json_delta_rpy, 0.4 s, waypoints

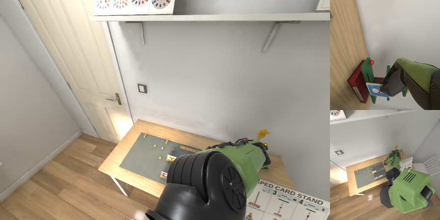R -111 -661 141, -81 -21 -55, 13 -98 18, 0, tips 15 37 124, 17 51 125, 6 45 62, -10 43 55. Base. Head -60 39. Camera 90 -74 879, 39 -68 -63, -87 -49 0

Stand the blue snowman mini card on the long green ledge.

{"arm": {"position": {"x": -0.8, "y": -31.4, "z": -8.8}, "rotation": {"roll": 0.0, "pitch": 0.2, "yaw": 0.0}, "thumb": {"thumb_x": 2.2, "thumb_y": 10.3, "thumb_z": -4.0}, "index": {"index_x": 1.2, "index_y": -7.7, "index_z": -2.5}, "middle": {"middle_x": 0.0, "middle_y": 0.0, "middle_z": -0.1}, "ring": {"ring_x": 0.0, "ring_y": -0.9, "ring_z": 0.9}}, "head": {"pan": 0.1, "tilt": 0.0}}
